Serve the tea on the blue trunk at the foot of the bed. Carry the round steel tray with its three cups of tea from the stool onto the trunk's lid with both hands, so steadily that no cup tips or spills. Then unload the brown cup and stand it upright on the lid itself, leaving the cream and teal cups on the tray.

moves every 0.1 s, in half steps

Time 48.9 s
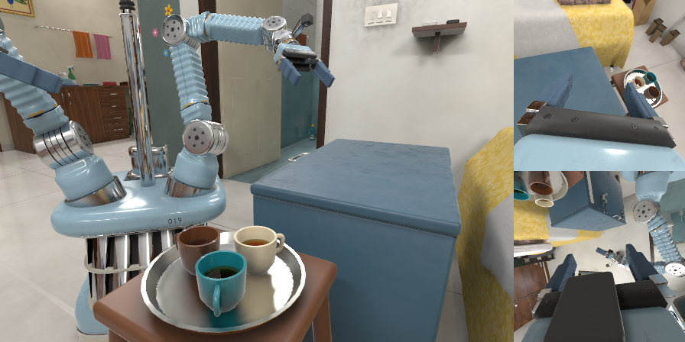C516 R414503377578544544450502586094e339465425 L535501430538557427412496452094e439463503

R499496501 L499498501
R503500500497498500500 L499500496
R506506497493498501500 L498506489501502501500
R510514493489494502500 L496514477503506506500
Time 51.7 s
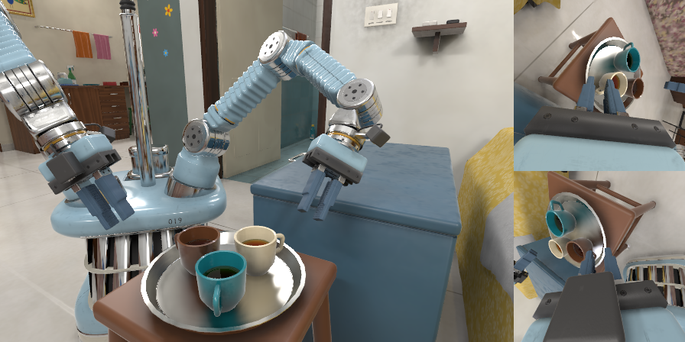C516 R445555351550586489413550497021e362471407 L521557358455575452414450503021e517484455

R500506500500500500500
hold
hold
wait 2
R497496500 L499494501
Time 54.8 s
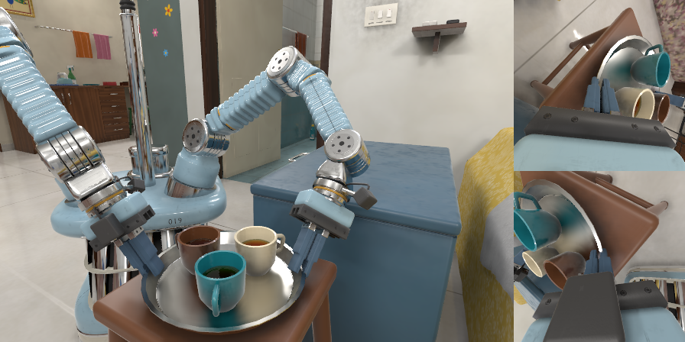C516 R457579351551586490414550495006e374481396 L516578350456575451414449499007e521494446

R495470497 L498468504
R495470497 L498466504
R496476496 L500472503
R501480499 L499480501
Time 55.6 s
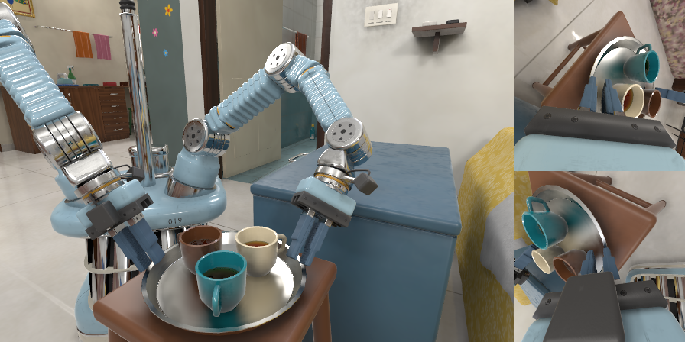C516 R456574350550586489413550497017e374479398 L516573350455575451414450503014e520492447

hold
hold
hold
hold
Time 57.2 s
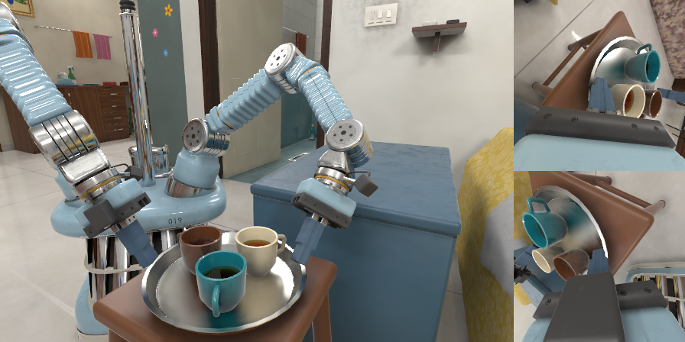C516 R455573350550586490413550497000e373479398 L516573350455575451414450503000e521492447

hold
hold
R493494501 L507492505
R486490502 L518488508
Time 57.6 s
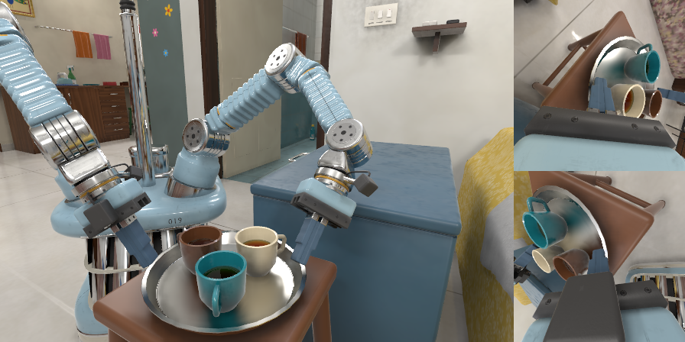C516 R455573350550586490413550497000e373478398 L516573350455575451414450503000e521492447

R482488500 L525484510
R483488499499500499521 L522484510500500500521
R489490499 L514488506
hold
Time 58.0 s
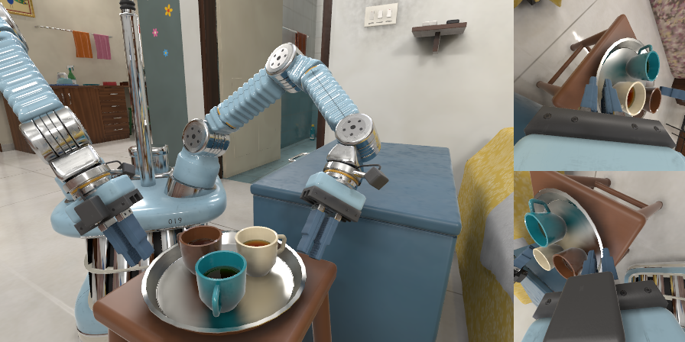C516 R452571350550586489414550497021e370477399 L520571352455575451414450503020e521492448

hold
R499500501 L497498500
R503506500 L493504498
R508516500 L488514495
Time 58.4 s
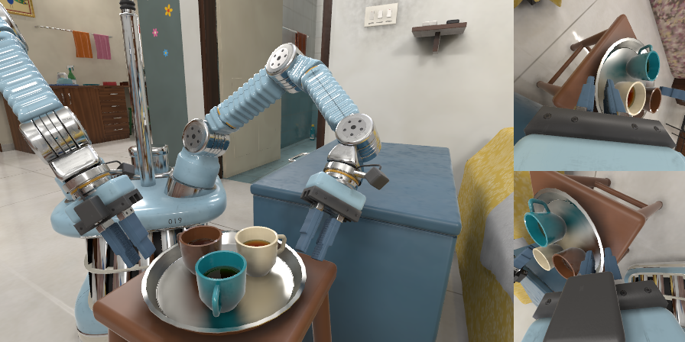C516 R452572350550586489414550497021e370477399 L520572352455575451414450503021e521492448

R516524499 L483522493
R517528498 L481526493
R516526499500500500500 L483524493
R511520501 L485520495
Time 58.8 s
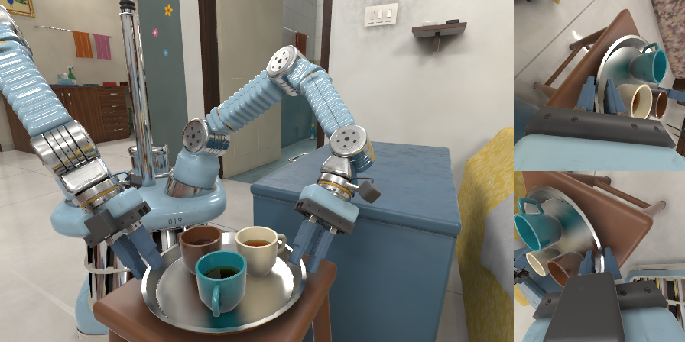C516 R455577350550586489413550497021e374480396 L517577350455575451414450503021e522494446

R507510502 L492510497
hold
hold
R500496500500500500479 L497498500500500500479
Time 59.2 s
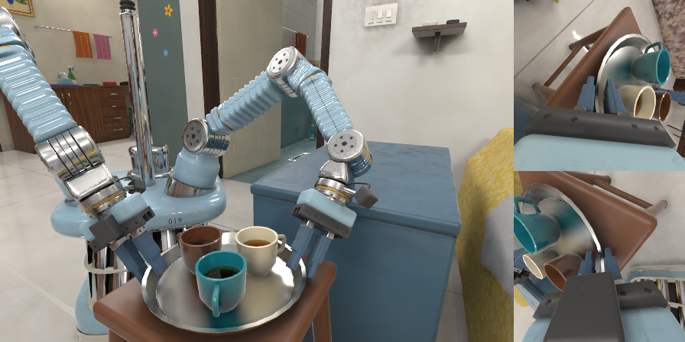C516 R457579350550586489413550497021e375481395 L516578350455575451414450503021e522495445

hold
hold
R496498498
L500498503497504497500
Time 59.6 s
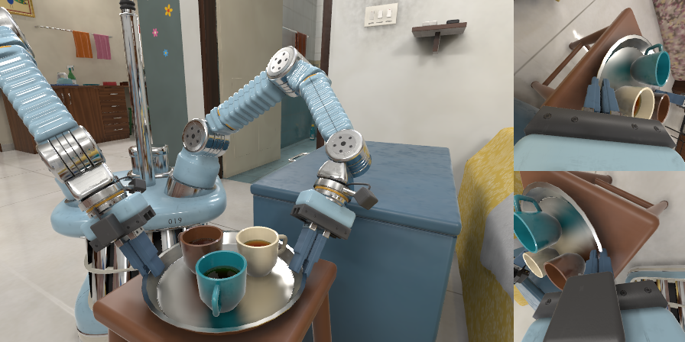C516 R457579350550586489414550496006e375481395 L516578350455575451414449500007e521495445

R496494498 L499494501
R496488498 L499488501
R496480498 L500478503
R497470497 L500470503
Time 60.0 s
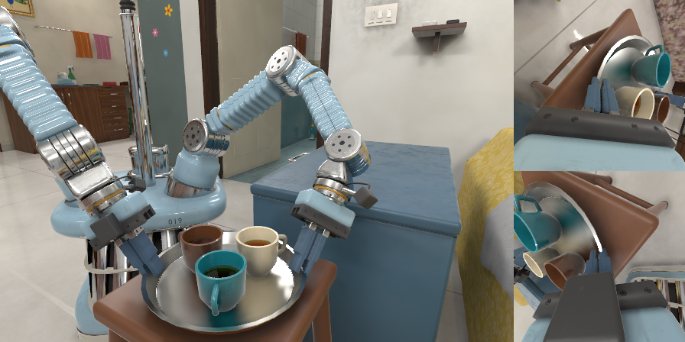C516 R457578350550586489414550496006e375481396 L516578350456575451414449499006e521494445

R497468497 L500466503
R496474496 L500472503
R496482498 L500480503
hold
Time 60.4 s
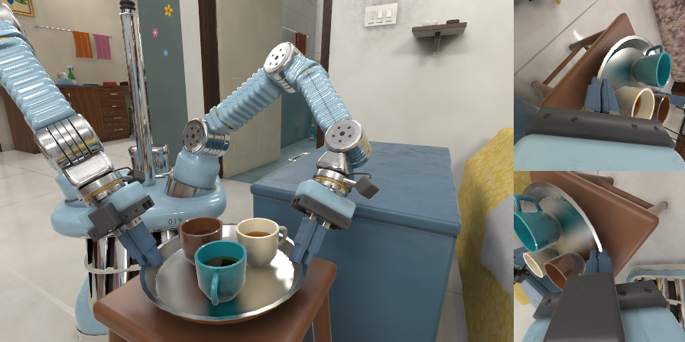C516 R457574350550586489414550496006e374479398 L516574350456575451414449499006e520492446

hold
hold
R500486503 L502482509
R504476507 L508472515
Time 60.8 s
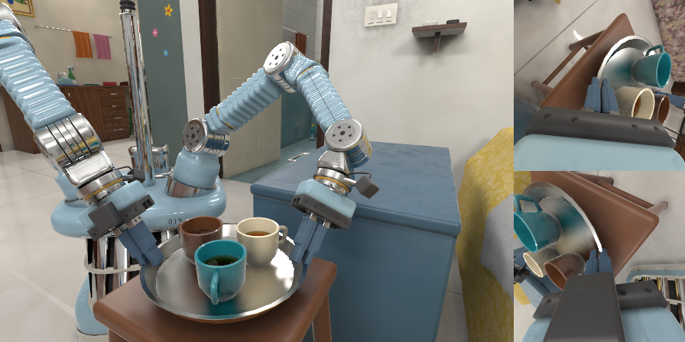C516 R457574350550586489414550496006e374479398 L516574350456575451414449499006e519492446

R511460515 L514456522
R519448521 L521446527
R527436530 L531434537
R535428539 L537426544
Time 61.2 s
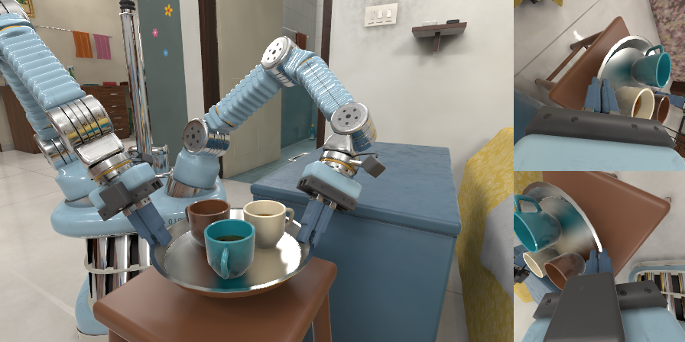C516 R461566355550586489414550496006e375475403 L520565354456575451414449499006e518487451

R541428549 L545426556
R548432556 L553430562e500482545
R553442562 L557440570
R559450565 L563448573
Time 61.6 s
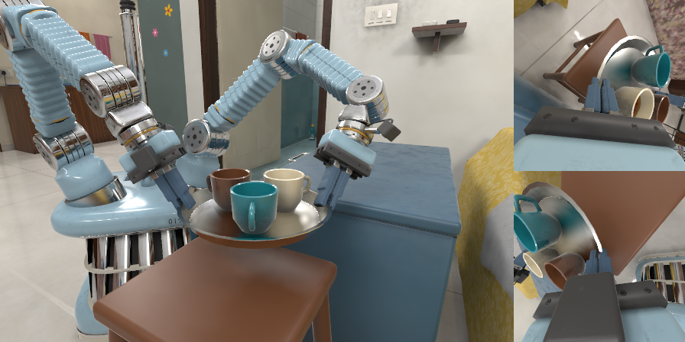C516 R470554366550586489414550496006e379470412 L529554365456575451414449499006e517483459

R560460570 L564460577
R561470571 L565468579
R563478573 L567478580
R564486574 L568484582
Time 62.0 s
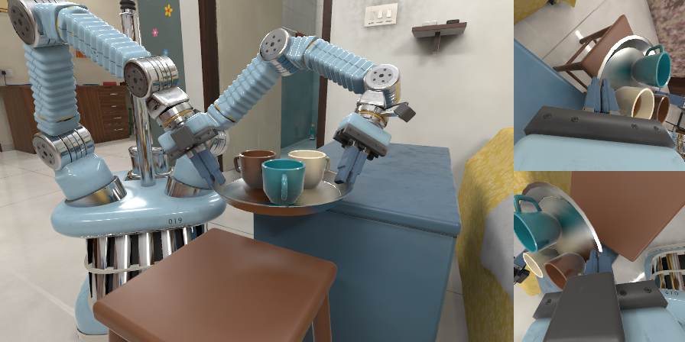C516 R483549380550586489414550496006e386468419 L542549379456575451414449500006e517481466

R564490574 L568488582
R564492574 L568492582
R564492574 L568492582
R564494574 L568492582
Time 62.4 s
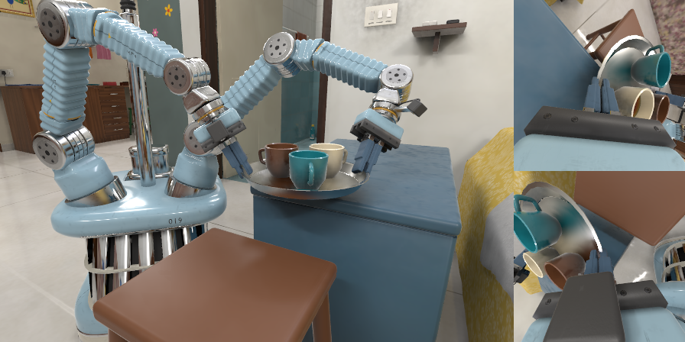C516 R496549395550586489414550496006e396469427 L555548394456575451414449500006e519483470

R564494574 L567492580
R564494574 L568492582
R563494573 L568494582
R563494573 L568492582e537544520
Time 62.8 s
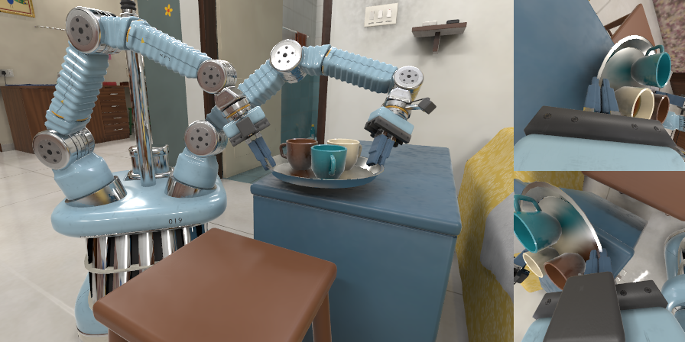C516 R509549410550586489414550496006e406472435 L568548409456575451414449500006e524487473

R563494573 L568494582
R563498573 L568496582
R557504567 L563502576
R551510559 L556508568
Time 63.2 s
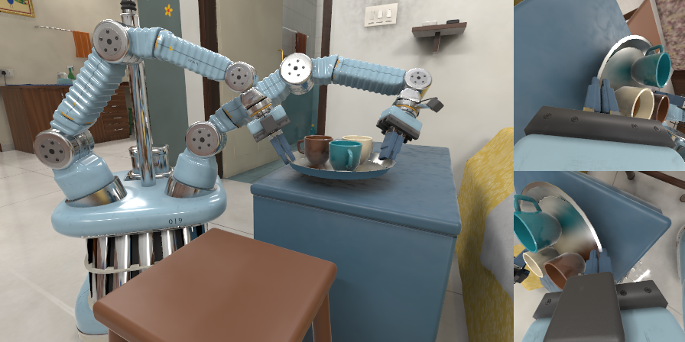C516 R522549424550586489414550496006e415478444 L581549423456575451414449500006e530496476

R539516546 L542516553
R525522531 L529520538
R511522515 L516520524
R501518504 L506516513
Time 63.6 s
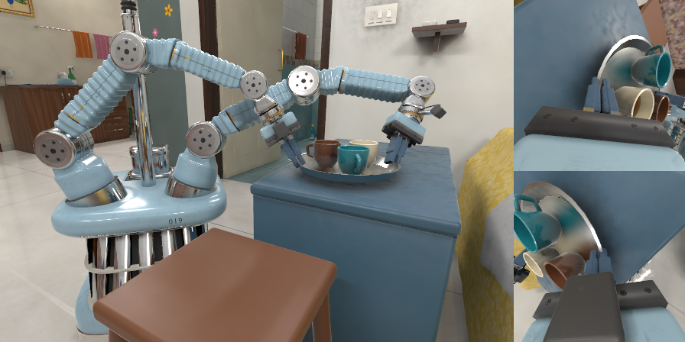C516 R528554431551585489414551496006e421483448 L587554430456575451414449500006e535503477

R496514498 L501512507
R495510497 L500506506
R495506497 L498504504
hold
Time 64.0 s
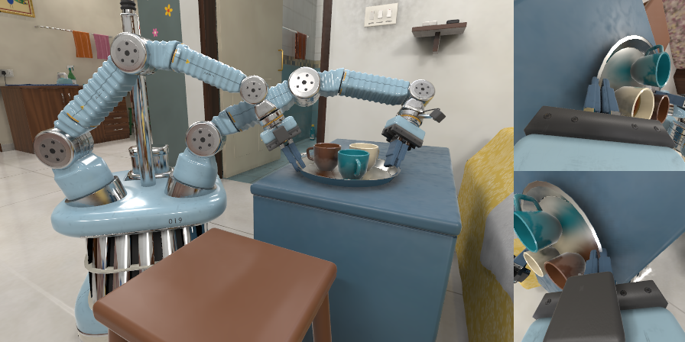C516 R529556432551585491414551496006e422483447 L587556431456576452414449500006e535504477

hold
R495504497498502504513 L498502504496506498513
hold
hold
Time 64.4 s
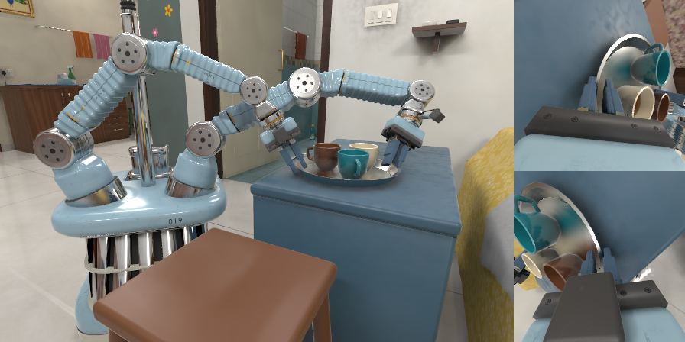C516 R528557431550586490414550496018e422484447 L587556431455575451414449501018e535505477

L501502501
R497496500500502500503 L503500500
R492488500 L508492503
R484476501 L514480506500500497503
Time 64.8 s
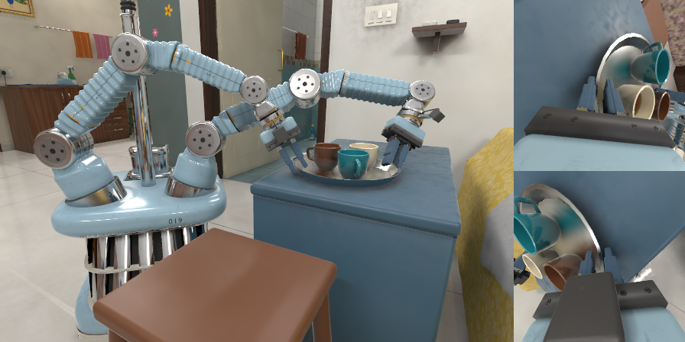C516 R528557431550586490413550498021e422484447 L588556431455575451414449503019e536506477

R474456501497496500500 L522460513500498497500
R462442502494492503500 L527442516500494494500
R446436494488484505500 L529430520505484490500
R436440485483476508500 L522422521506476486505
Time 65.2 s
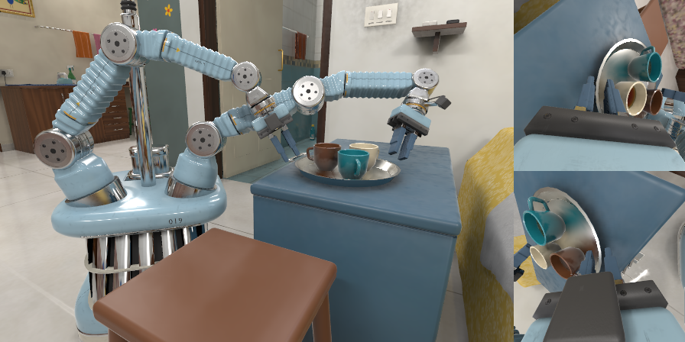C516 R521547431550586489413549491021e415477448 L593547434459577450412452498021e538510475

R430450476480474507500 L497426521508472485500
R429462469480474507500 L475438520508472485500
R427470466480474507500 L450452516509472484514
R421476460480470510500 L434464513508470482500
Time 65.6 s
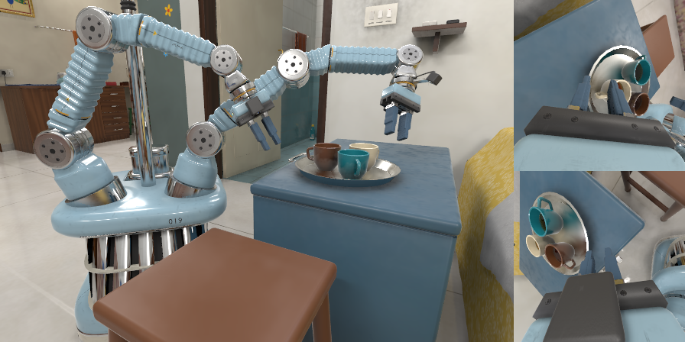C516 R508540425548587486415542470021e402469445 L590536437477583449410462479040e524488481

R416478457477468510500 L419474511510468481514
R416482454477468510500 L414482512511468482500
R416484452477470510500 L413486511511468482515
R416484452478470509500 L415488510511468482500
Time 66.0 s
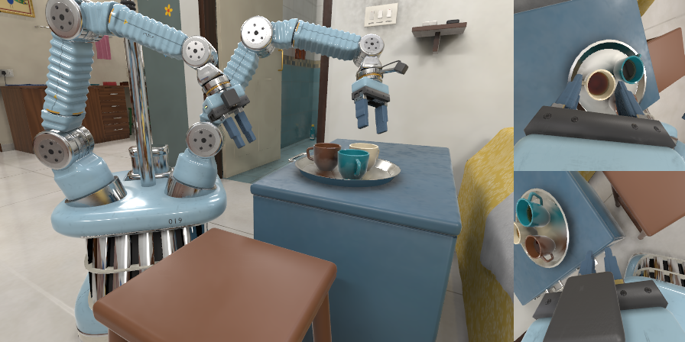C516 R492537416546587483422530446021e389463440 L574532439499588452413475457068e497467483

R415482453478468509500 L413488511509468484515
R415482453477468510500 L410486511509468484500e364458493
R415482453477468510500 L413488511509468484508e363470486
R418484453475470509500 L415492510511468482500
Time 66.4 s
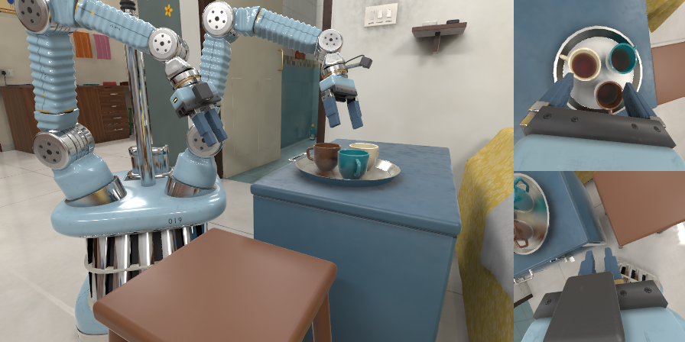C516 R476534407545587479434517427021e374460437 L558530441519589459422488438090e471458482

R423484456478472509500 L420498510509472484500
R431484462480474507500 L431506510509474486500
R446488470485480508500 L450516507506482492500
R460492479488486505500 L470522505504490496500
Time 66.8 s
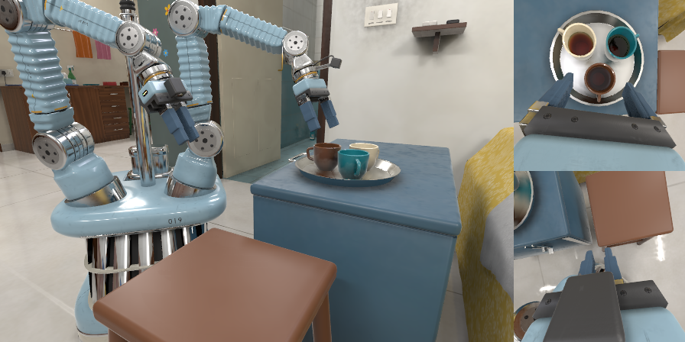C516 R462531399545586476448503415021e362459436 L545532443534589469434499425090e450458479

R475494487494492503500 L486516502
L496506501
hold
hold
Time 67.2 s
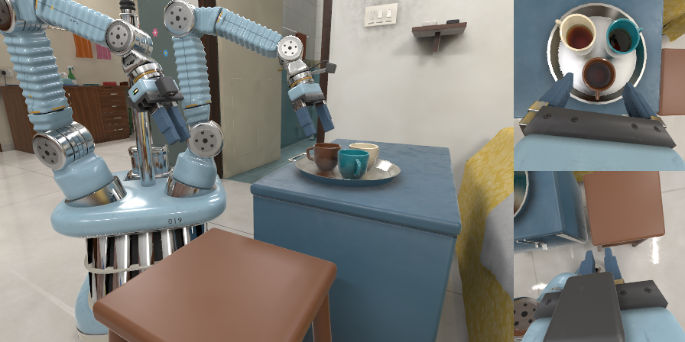C516 R459531397545586475451500413021e360459436 L543534443535589470435500424090e448458478

R499496501
L499498501
L501506499
L506518495
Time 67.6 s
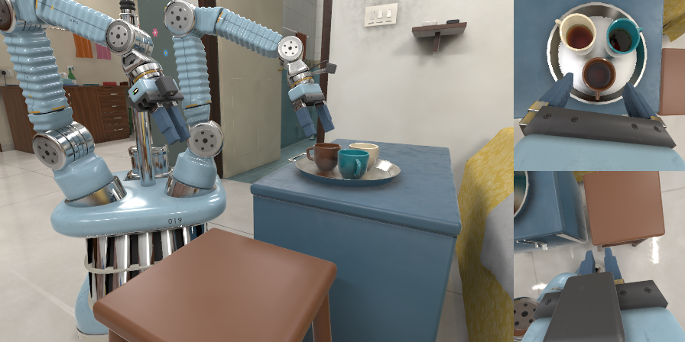C516 R459531397545586475451500413021e360459436 L543535443535589470435500424090e449458478

L512534489
L516546488
L516546488499500499500
L515542489
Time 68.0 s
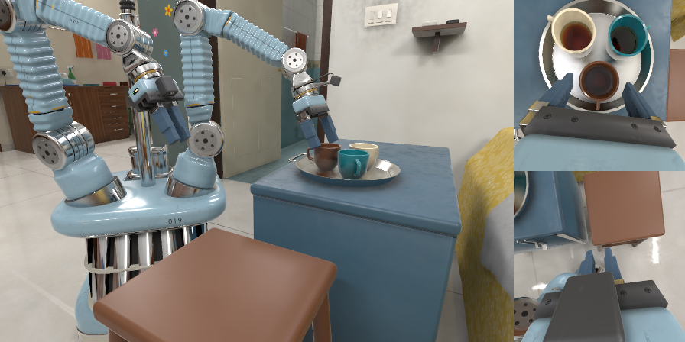C516 R459531397545586475451500413021e360459436 L546543440535589470435500424090e456457478

L513534491
L510524493
L504512496
hold
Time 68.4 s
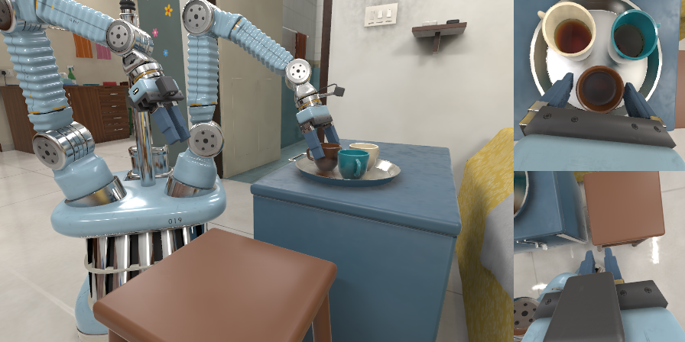C516 R459531398545586475451500413021e359459436 L548549439535589470435500424090e462457479

hold
L499496501500500500471
hold
L499496501
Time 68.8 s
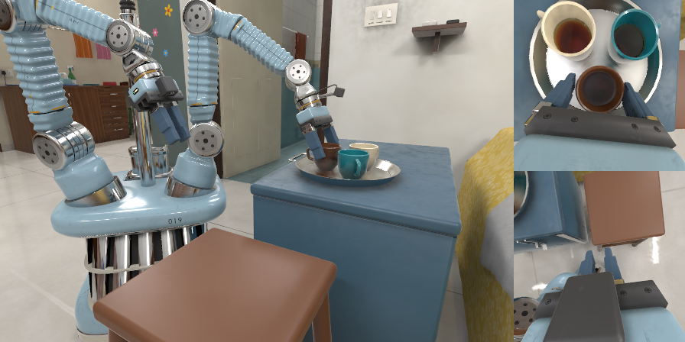C516 R459531398545586475451500413021e360459436 L548549439535589470435500424076e462457479

hold
hold
hold
L499494501
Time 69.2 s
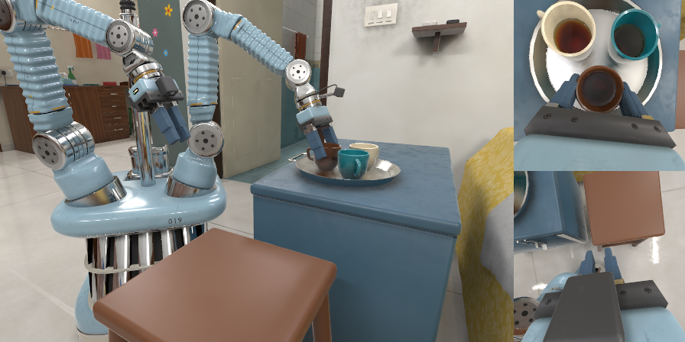C516 R459531398545586475451500413021e360459436 L548549439535589470435500424071e462457479

L499486501
L499474501
L499460501
L499450501
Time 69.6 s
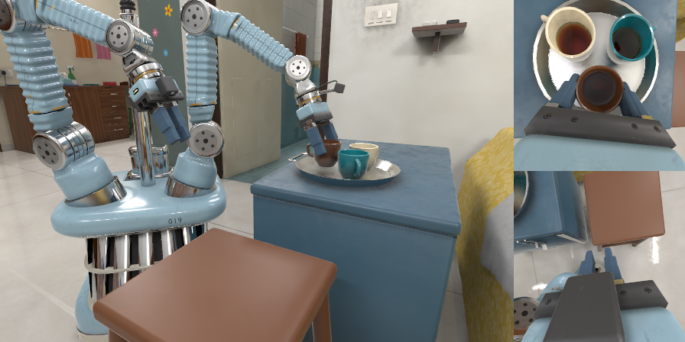C516 R459531398545586475451500413021e360459436 L548546439535589470435500424071e460457478

L499450501
L499460501
L499476501
hold
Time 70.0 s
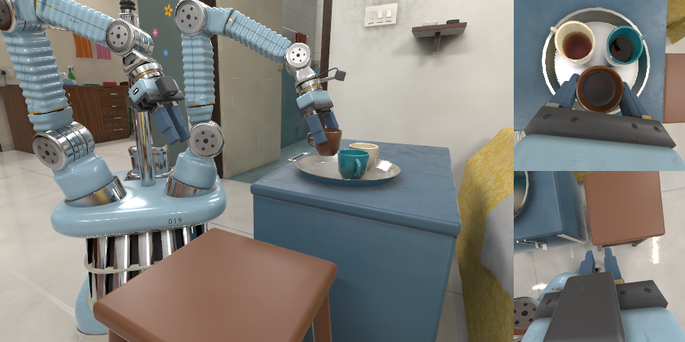C516 R459531398545586475451500413021e360459436 L548539439535589470435500424071e456457478

hold
hold
L501496510
L503496524500496500500
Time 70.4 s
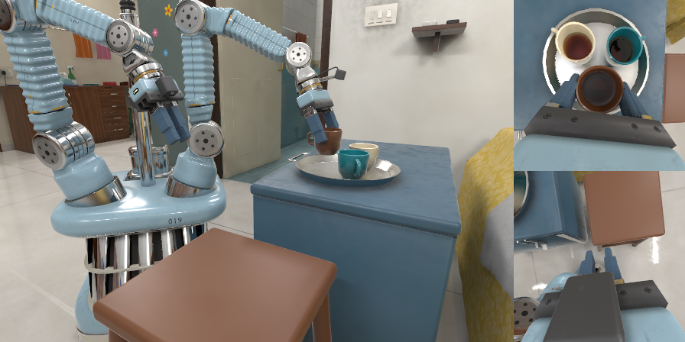C516 R459531397545586475451500413021e360459436 L549538439535589470435500424071e456457478

L508496541500494500500
L515496556500490500500
L528496567499488499500
L540496574500486500500
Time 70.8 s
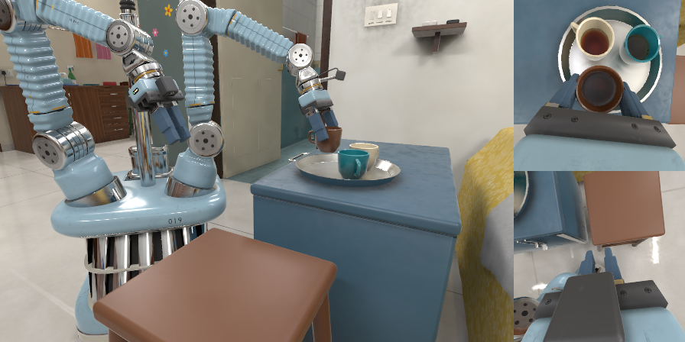C516 R459531398545586475451500413021e360459436 L552539449537589472439500421071e457457479

L553494574500486500500
L561496571500486500500
L567496566501486499500
L569496565501484499500
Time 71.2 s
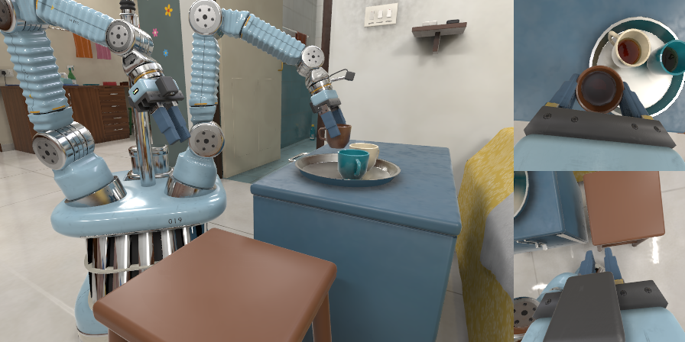C516 R459531398545586475451500413021e360459436 L563539463539589475447500415071e466457480

L570494560500484497500
L569494562499486499500
L569498559499486499500
L569506559500486500500
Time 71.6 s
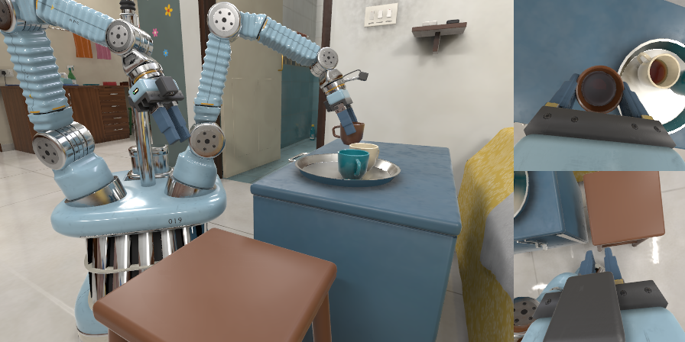C516 R459531398545586475451500413021e359459436 L577539475541589479455499410071e478459482

L557522548501488499500
L542536538
L522540521
L508536509
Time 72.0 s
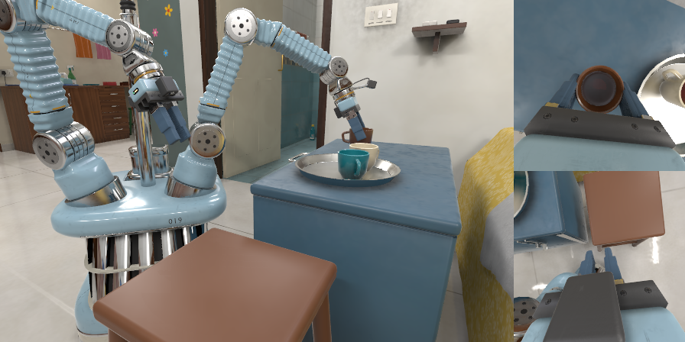C516 R459531398545586475451500413021e359459436 L586545482542589482460500408071e488462485

L500526500
L497518500
L497506500
hold
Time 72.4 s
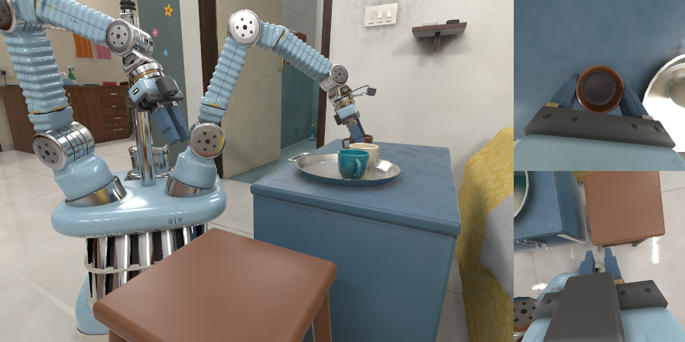C516 R459531398545586475451500413021e359459436 L586550482543589482460500408071e489463485

L499496501
hold
hold
L499498501500498500522
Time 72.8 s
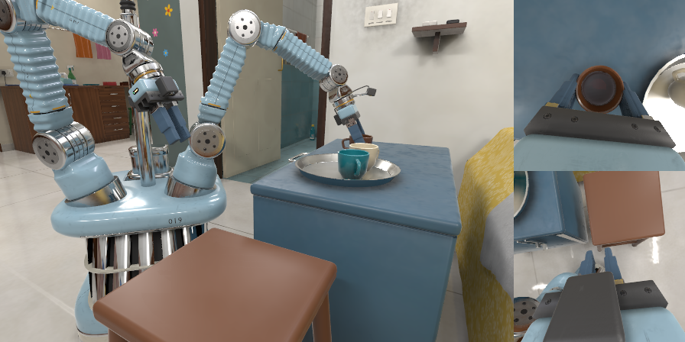C516 R459531398545586475451500413021e359459436 L586550482543589482460500408071e490463485

hold
hold
hold
L496490501
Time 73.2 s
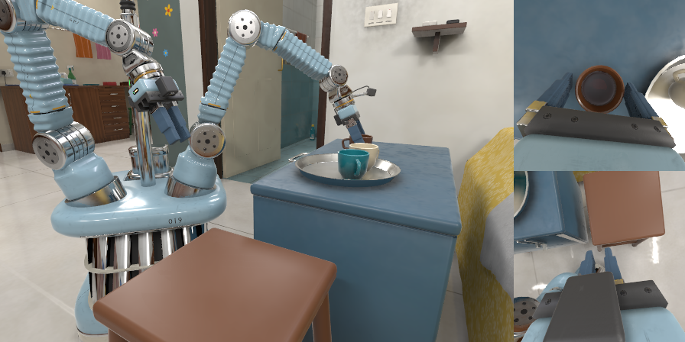C516 R459531398545586475451500413021e359459436 L586550482543589482461500408093e490463485

L491482502
L484466506
L480452510
L474432513
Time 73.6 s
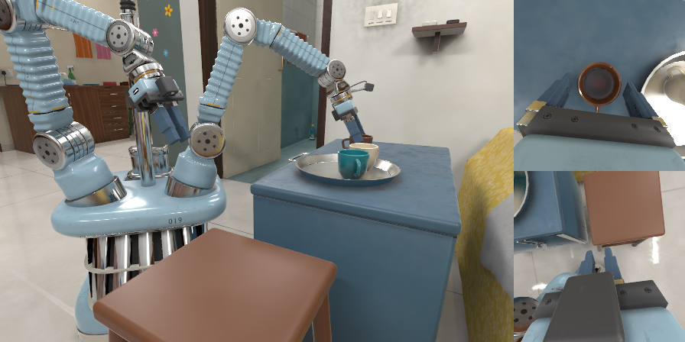C516 R459531398545586475451500413021e359459436 L584545483543589482461500408093e486462484

L474418513
L477412510
L484418506
L488436505
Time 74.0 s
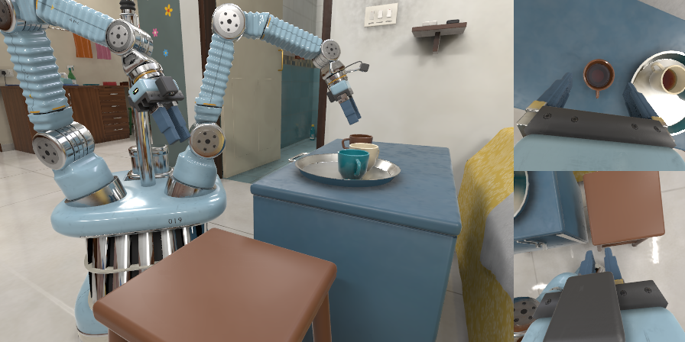C516 R459531398545586475451500413021e359459436 L580530485543589482461500408093e478459483

L493452504
L496470504
L499482501
hold
